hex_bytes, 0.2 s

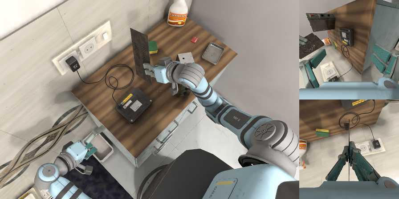R 27 679 423, -52 68 52, -80 -19 -56, 1. L -166 804 179, 50 57 65, -42 82 -40, 120. Camera 952, 4 92 39, 100 -4 0

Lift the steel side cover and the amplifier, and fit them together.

9499D28AB6DE99486AFF085E84684986A84EA4D000
